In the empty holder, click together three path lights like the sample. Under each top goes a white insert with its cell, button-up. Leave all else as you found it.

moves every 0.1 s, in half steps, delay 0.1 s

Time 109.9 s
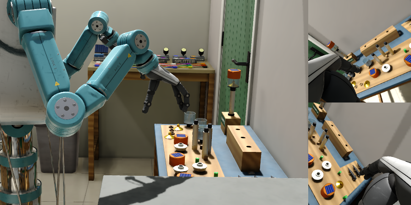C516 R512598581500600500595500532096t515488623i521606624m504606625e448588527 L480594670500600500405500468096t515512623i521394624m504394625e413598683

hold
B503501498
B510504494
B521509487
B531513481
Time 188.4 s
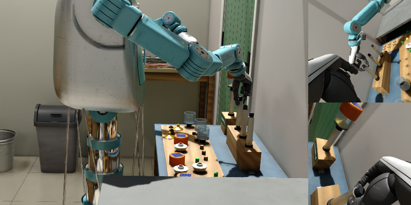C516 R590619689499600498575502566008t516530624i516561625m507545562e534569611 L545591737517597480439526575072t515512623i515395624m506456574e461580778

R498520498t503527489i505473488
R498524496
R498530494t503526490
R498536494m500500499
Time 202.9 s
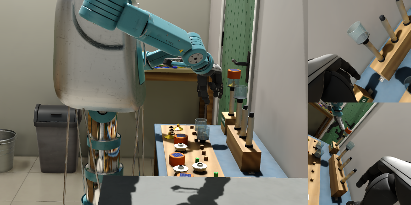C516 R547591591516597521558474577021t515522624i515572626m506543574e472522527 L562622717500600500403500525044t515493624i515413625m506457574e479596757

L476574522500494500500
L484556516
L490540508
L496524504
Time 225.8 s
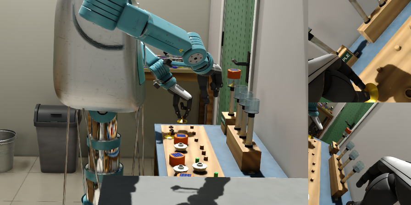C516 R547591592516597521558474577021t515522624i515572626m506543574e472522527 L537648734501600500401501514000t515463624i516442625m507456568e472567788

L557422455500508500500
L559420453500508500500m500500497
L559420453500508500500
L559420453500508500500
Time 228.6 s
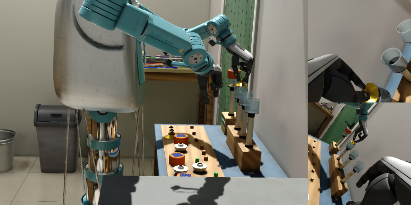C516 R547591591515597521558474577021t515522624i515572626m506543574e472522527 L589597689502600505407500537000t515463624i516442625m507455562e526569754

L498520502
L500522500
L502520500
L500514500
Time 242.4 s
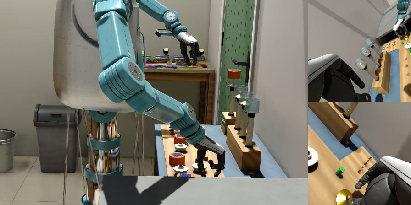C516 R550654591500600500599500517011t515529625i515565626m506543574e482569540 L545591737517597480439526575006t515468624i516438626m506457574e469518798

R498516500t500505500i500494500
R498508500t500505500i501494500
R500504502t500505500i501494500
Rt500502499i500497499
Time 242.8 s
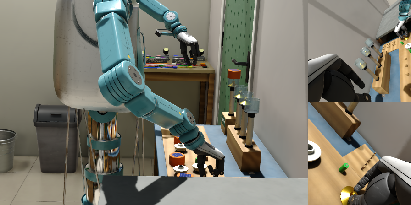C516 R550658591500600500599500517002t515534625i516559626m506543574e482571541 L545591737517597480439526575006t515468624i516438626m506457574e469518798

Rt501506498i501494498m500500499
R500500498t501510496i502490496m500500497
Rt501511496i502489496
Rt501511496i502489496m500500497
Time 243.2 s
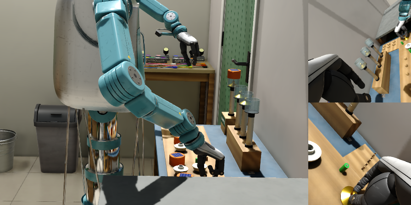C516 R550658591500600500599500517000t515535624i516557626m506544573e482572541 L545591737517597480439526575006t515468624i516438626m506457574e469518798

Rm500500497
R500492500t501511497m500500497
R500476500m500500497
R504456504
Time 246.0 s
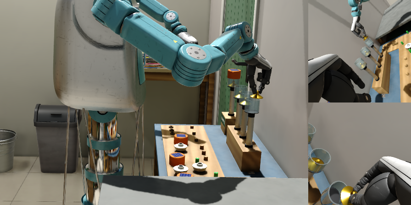C516 R592595635500600500592500540000t516536624i517557626m506545563e528563567 L545591737517597480439526575006t515468624i516438626m506457574e469518798

R488508524
R492508518t503511497i501489496
R496512510
R498514504
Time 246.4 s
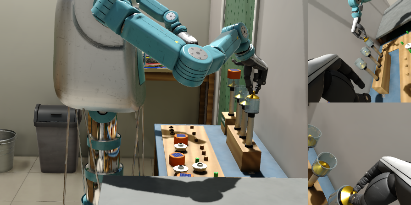C516 R590596640501600500592499540000t516536624i516557626m506545563e529563569 L545591737517597480439526575006t515468624i516438626m506457574e469518798

R500516500
R500518500
R500522500
R500520500
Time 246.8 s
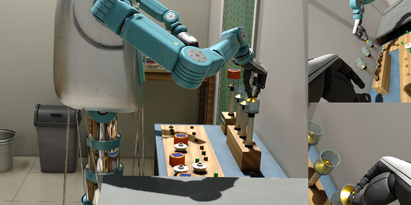C516 R590600640500600500592500540000t518536624i516557626m507545563e529565570 L545591737517597480439526575006t515468624i516438626m506457574e469518798

R500514500
hold
R500500500
Rt500511497
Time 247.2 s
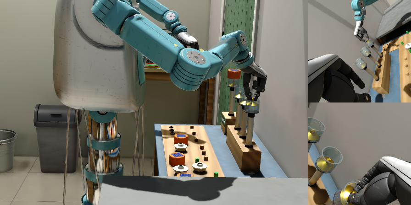C516 R590603640500600500592500540000t518536624i516557626m507545563e528566570 L545591737517597480439526575006t515468624i516438626m506457574e469518798

Rt499508498i501492498
R500502498t500503499i501497499
Rt500499500i500501500
R500502500
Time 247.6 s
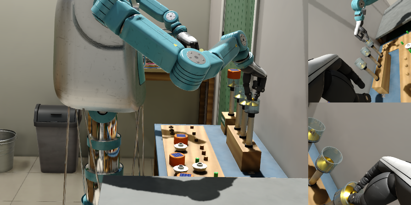C516 R590603640500600500592500540001t517535625i516558626m507545563e528566570 L545591737517597480439526575006t515468624i516438626m506457574e469518798

Rt500498500i499502500
Rt500498500i499502500
Rt501497500i500502500
Rt500499500i500502500m500500502
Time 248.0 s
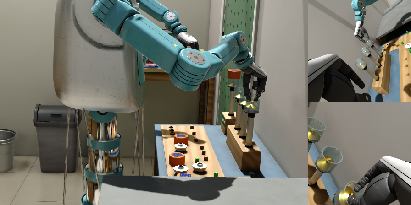C516 R590603640500600500592500540004t517533625i516560626m507545563e528566570 L545591737517597480439526575006t515468624i516438626m506457574e469518798

hold
hold
Ri499502500m500499501
Rt499499500
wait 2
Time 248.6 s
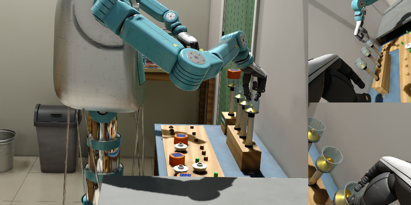C516 R590603640500600500592500540004t517533624i515561626m507544565e528566570 L545591737517597480439526575006t515468624i516438626m506457574e469518798

Ri500502500
Rt500498500
hold
hold
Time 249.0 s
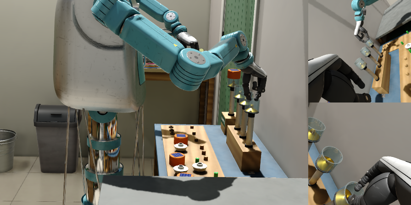C516 R590603640500600500592500540004t517533624i516561625m507544565e528566570 L545591737517597480439526575006t515468624i516438626m506457574e469518798

Ri499502500
Rt499497500
Rt498498500m500500509
Rt498502499i500497499m500500508
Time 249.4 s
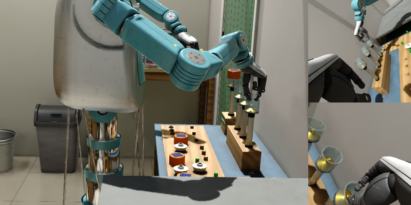C516 R590603640500600500592500540005t517533624i515561625m507544565e528566570 L545591737517597480439526575006t515468624i516438626m506457574e469518798

R500498500t499507498i501493498m500500504
Rt500509498i501491498m500500497
Ri501493498m500500497
R500498500t500495502i499505502m499500503
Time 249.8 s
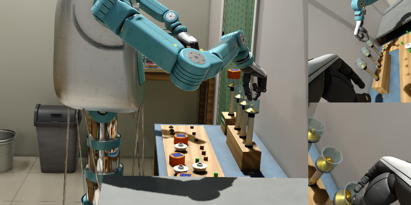C516 R590603640500600500592500540000t515538622i516555623m507543571e528566570 L545591737517597480439526575006t515468624i516438626m506457574e469518798

Rm500499504
hold
Rm500500502
R500490500i500501500
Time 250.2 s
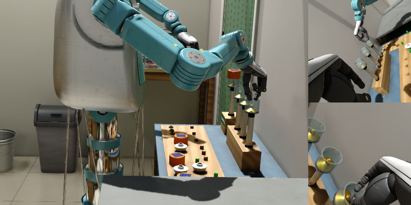C516 R590602640500600500592500540002t515534624i516560625m507543573e528566570 L545591737517597480439526575006t515468624i516438626m506457574e469518798

R500478500
R482468494500504500500m500501500
R456468483500508500500t500498500i500502500
R430482473500514500500t500493500i500507500
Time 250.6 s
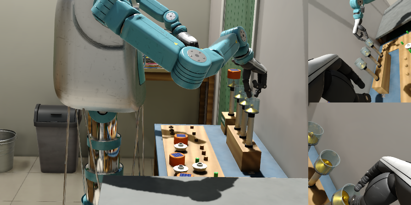C516 R589598640501600500592499539004t515533624i516560625m506543575e528565569 L545591737516597480439526575006t515468624i516438626m506457574e469518798

R410502467500518500500t499488500i499513500
R406530463500520500500t500484500i500517500
R412556465500522502500t500482500i500518500
R420572467500522502500t500485500i500514500
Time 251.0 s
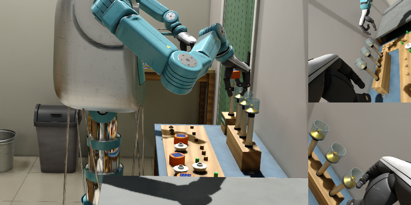C516 R574597634501600500595499530016t515525624i515569625m506544574e520568560 L545591737517597480439526575006t515468624i516438626m506457574e469519798

R426580469500520502500t500490500e440526469
R430582469500520502500
R430584469498520502500
R430584469498520500500
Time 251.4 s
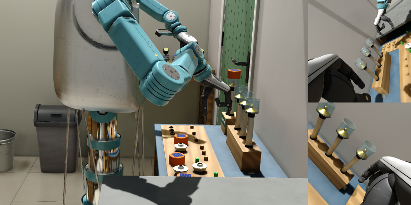C516 R557613627501600501599499514041t515508624i515585625m506544574e507574553 L545591737516597480439526575006t515468624i516438626m506457574e469519798

R428584469500520500500
R430582469500520500500
R432582469500520500500
R438576473500518502500e452510493
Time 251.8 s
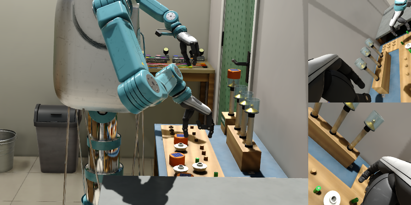C516 R542630620500600500600500499043t515507624i515586625m506544574e492579550 L545591737517597480439526575006t515468624i516438626m506457574e469519798

R446564477500514502500e464508498
R466550484498510500500e476508502
R482540492498506500500
R494524500500504500500
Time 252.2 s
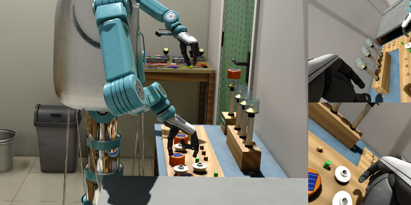C516 R529647614500600500599500487043t515507624i515586625m506544574e484581549 L544591737517597480439526575006t515468624i516438626m506457574e469519798

hold
hold
R502508498
R502518498t500503500i500497500
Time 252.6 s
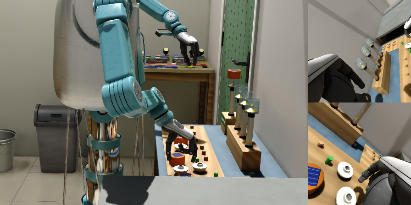C516 R529650615500600500599500485043t515507624i515586625m506544574e483582550 L545591737517597480439526575006t515468624i516438626m506457574e469518798

R502528500t500506500i500495500
R500534500i500495500
R500530500t500504500i500495500
R500520500t500503500i500495500
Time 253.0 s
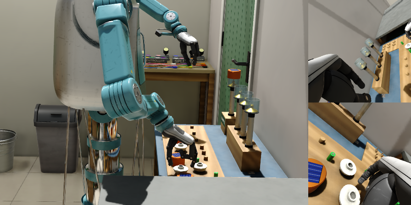C516 R529655614500600500599500485036t515512624i515582625m506544574e482584552 L545591737517597480439526575006t515468624i516438626m506457574e469518798

R500510502t500503500i500495500
Rt500503500i500495500
Rt500504500i500495500
Rt500501500i500499500
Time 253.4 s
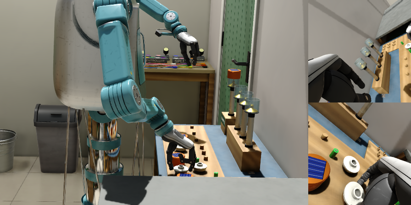C516 R529658614500600500599500485031t515514624i515577625m506544574e482585553 L545591737517597480439526575006t515468624i516438626m506457574e469518798

Rt501505499i501495499m500500498
Rt501509499i501492499m500500497
R500498498t501510499i501490499m500500497
R500486498t501511499i501490499m500500497
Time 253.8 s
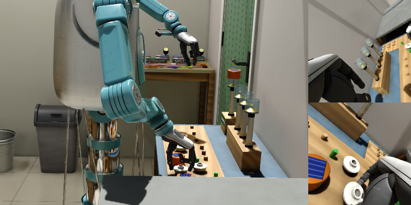C516 R529658614500600500599500485029t515515624i516575625m506544573e482585553 L545591737517597480439526575006t515468624i516438626m506457574e469518798

R502470500t501511499i501489499m500500497
R508452504500498500500i501489498m500500497
R518436508500494500500m500500497e522482486
R536426516500488500500
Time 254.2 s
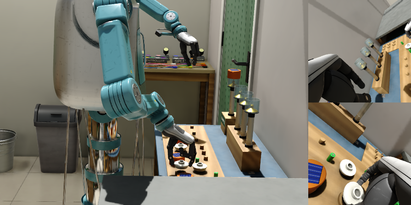C516 R530652615500600500599500485029t515516624i516575626m506544569e482583551 L544591737517597480439526575006t515468624i516438626m506457574e469518798

R552422523500484500500m500500497
R560420527500482500500
R562418529500482502500t501512498m500500497
R562418529500482502500e562480509
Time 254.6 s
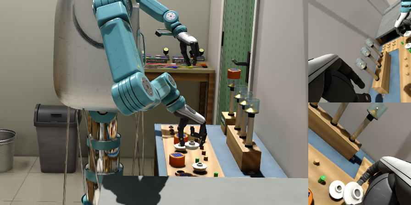C516 R539636619500600500600500496029t515516624i516574625m506544566e491580550 L545591737517597480439526575006t515468624i516438626m506457574e469518798

R562418527500482500500e564476511
R562418527500482500500t501511499m500501498
R562418527500482500500
R562418529500482500500
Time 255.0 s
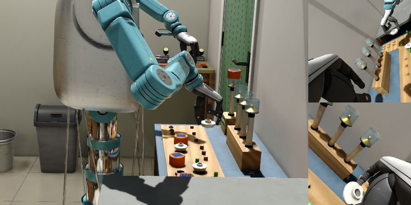C516 R552618625499600500600501509028t515516624i516575625m506544564e504575553 L545591737516597480439526575006t515468624i516438626m506457574e469518798

R564420529502482500500
R570428529502480500500
R578440531500480498500
R586460533500480498500e554470537
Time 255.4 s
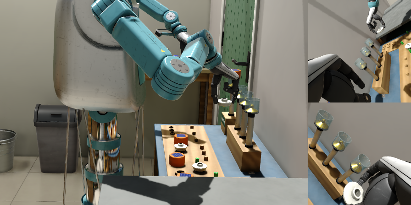C516 R566601631499600500597501523029t515516624i516575625m506545562e517569558 L544591737517597480439526575006t515468624i516438626m506457574e469518798

R592478531500482500500
R584490527500484500500
R568498523502488498500
R544508515502492498500
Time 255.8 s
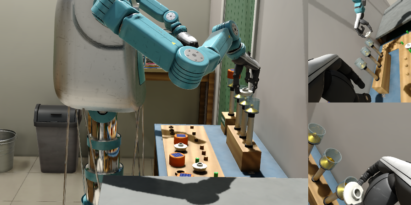C516 R585595638499600500593501536029t515516624i516575625m506545562e527564567 L545591737517597480439526575006t515468624i516438626m506457574e469518798

R522514506
R508512500
hold
hold
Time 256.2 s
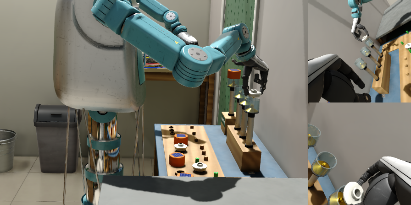C516 R591597640499600500592500540029t515516624i516575625m506545562e529564570 L544591737517597480439526575006t515468624i516438626m506457574e469518798

hold
R498508502498500500500
R496516506
R498516504
R500512502
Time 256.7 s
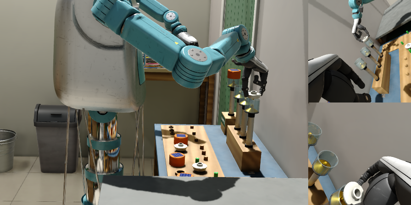C516 R591599640500600500592501540029t515516624i516575625m506545562e529565570 L545591737517597480439526575006t515468624i516438626m506457574e469518798

R500512500
R498512500
R500508500
hold
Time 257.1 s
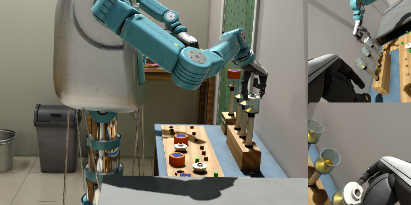C516 R590601640500600500592501540029t515516624i516575625m506545562e528566571 L545591737517597480439526575006t515468624i516438626m506457574e469518798

R500500500
hold
Rt501509499i500492499
R500502500t500503500i500497500
R500504500t500499500i500501500
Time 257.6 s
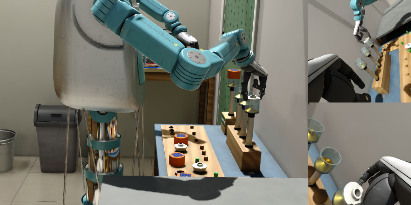C516 R590602640500600500592501540029t515516624i515575625m506545562e528566571 L545591737517597480439526575006t515468624i516438626m506457574e469518798

Rt500498500
Rt500498500i500502500
Rt500498500i500502500
Rt500495500i500507500m500499502
Rt500495500i500507500m500499506
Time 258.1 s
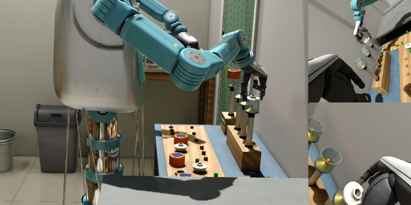C516 R590602640500600500592501540033t515513625i515578626m506545562e528566571 L545591737517597480439526575006t515468624i516438626m506457574e469518798

R500492500t500497500
R500478500m500500506
R492464498m500500506
R474456496m500500505
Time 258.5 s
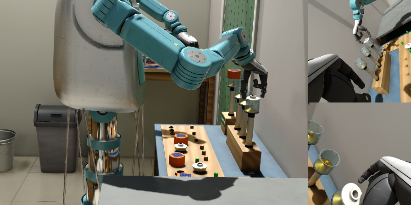C516 R590599640500600500592500540040t515509625i515584626m506544569e529566571 L545591737517597480439526575006t515468624i516438626m506457574e469518798

R448458489t500498500i500502500m500500504
R420472483500502500500
R404498479500504502500e467504454
R406528475500504502500i500501500
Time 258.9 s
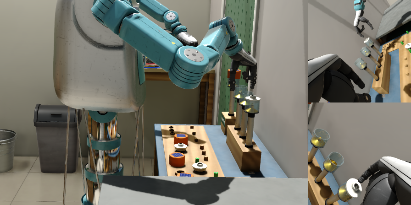C516 R580592638500600500592500539042t515508625i515585626m506544574e526564565 L545591737516597480439526575006t515468624i516438626m506457574e469518798

R418558473500504502500
R438580473
R452594475500502500500
R458598475500504500500
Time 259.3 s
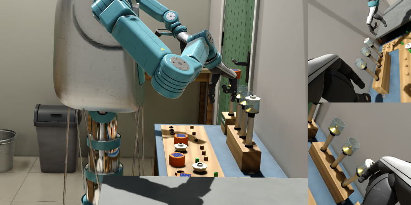C516 R562605632500600500593500537043t515507625i515586626m506544574e515569556 L544591737517597480439526575006t515468624i516438626m506457574e469519798

R458600475
R460600476500504500500
R460598476e450516485
R460596476500502500500e454514487
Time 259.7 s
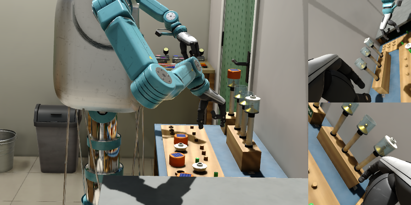C516 R553626627500600500594500534043t515507625i515586626m506544574e502575551 L545591737517597480439526575006t515468624i516438626m506457574e469519798

R464590478500502500500e458516493
R472580484e466518502
R482564490500502500500e478516506
R490546496
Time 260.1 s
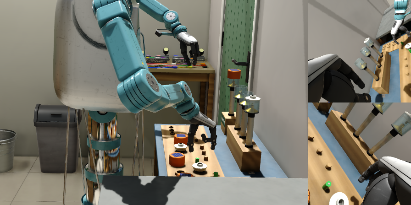C516 R546645623500600500594500533043t515507625i515586626m506544574e494578550 L544591737517597480439526575006t515468624i516438626m506457574e469518798

R496528498
R500512500
hold
hold
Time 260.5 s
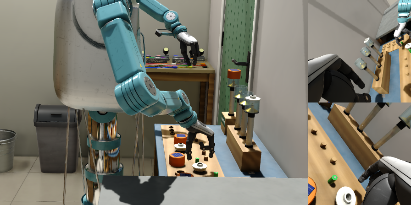C516 R545650622500600500595500532043t515507625i515586626m506544574e492580551 L545591737517597480439526575006t515468624i516438626m506457574e469518798

R500508500
R500520500500502500500t500502500i500498500
R500530500t500504500i500496500
R502534500i500496500
R500528500t500504500i500495500
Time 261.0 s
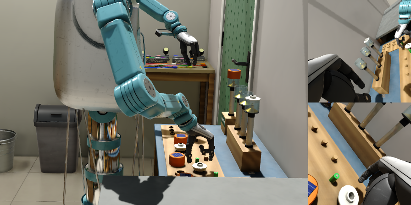C516 R546654622500600500595500532041t515509625i515585626m506544574e491582552 L545591737517597480439526575006t515468624i516438626m506457574e469518798

R500520500t500503500i500495500
R500510500t500503500i500495500
R500504500t500503500i500495500
Rt500503500i500495500
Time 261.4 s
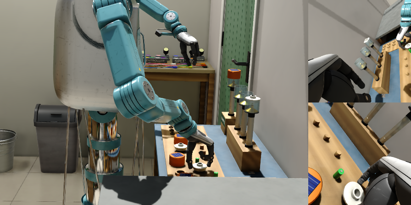C516 R546658622500600500595500532034t515513625i515579626m506544574e491583554 L544591737517597480439526575006t515468624i516438626m506457574e469518798

Rt500504500i500495500
Rt501500500i500499500
Rt501505499i500495499m500500499
R500498500t501509499i501492499m500500497
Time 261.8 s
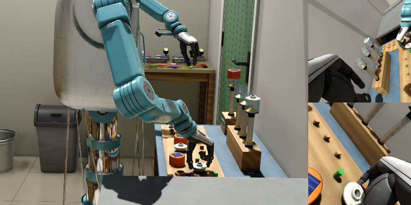C516 R546658622500600500595500532031t515514625i515575626m506544574e490583554 L545591737517597480439526575006t515468624i516438626m506457574e469518798

R500486500t500511499i501490498
R502470502m500500497
R506452508500498500500t500511499i501488498m500500497
R514440516i501489498m500500497
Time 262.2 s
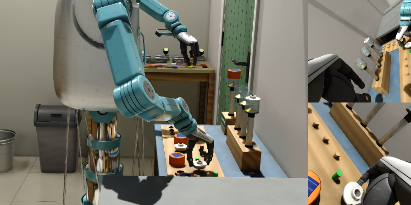C516 R546655622500600500595500531029t515515624i515574625m506544571e491582553 L545591737517597480439526575006t515468624i516438626m506457574e469518798

R524426528500496500500m500500497e536484500
R530418538500494500500e548486509
R533414544500492500500m500500497e554488517
R535412544500492500500
